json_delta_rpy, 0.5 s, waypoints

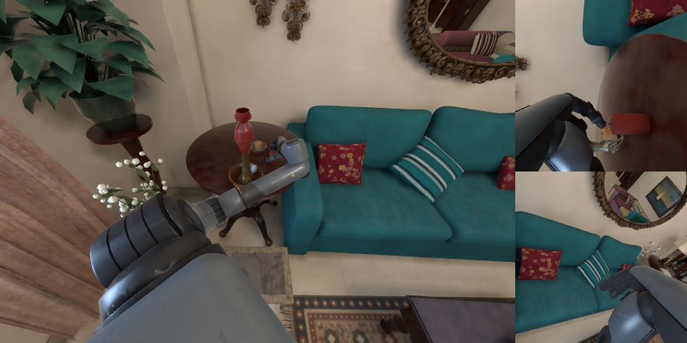R 579 13 1321, 0 0 -100, 100 0 0, 96, tips 17 -13 122, 29 106 124, 6 107 125, -18 107 121. L 577 492 866, -20 68 -70, -91 -40 -13, 45, tips 17 -4 123, 27 -88 125, 6 -44 75, -13 -40 67. Camera 105 62 1345, 49 54 -68, 74 -67 0

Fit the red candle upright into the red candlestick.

{"right": {"position": {"x": 0.4, "y": -0.5, "z": -0.2}}, "left": {"position": {"x": 54.6, "y": -5.0, "z": -5.8}, "thumb": {"thumb_x": 0.2, "thumb_y": -0.4, "thumb_z": 0.0}, "index": {"index_x": 0.1, "index_y": -0.4, "index_z": 0.0}, "middle": {"middle_x": 0.0, "middle_y": 0.0, "middle_z": 0.1}, "ring": {"ring_x": -0.1, "ring_y": -0.2, "ring_z": -0.7}}}
